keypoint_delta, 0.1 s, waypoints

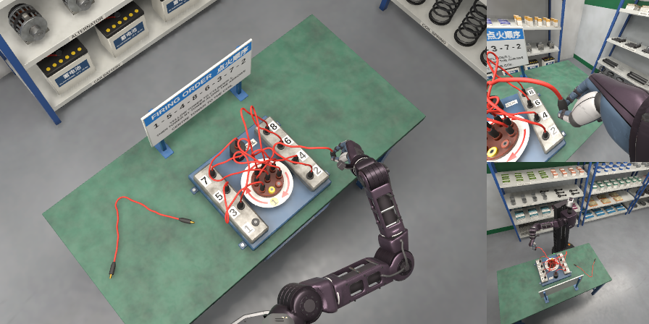R 289 1437 605, -49 86 14, 27 0 96, 2, tips 13 30 104, 13 51 105, 6 38 53, -8 35 47, -18 35 42. Base. Camera 1744, 1 93 38, 100 -1 0

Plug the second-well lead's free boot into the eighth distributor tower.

R501498495500499506498499497t504527487i505472486m500500500r500500500l501499501 B489521500
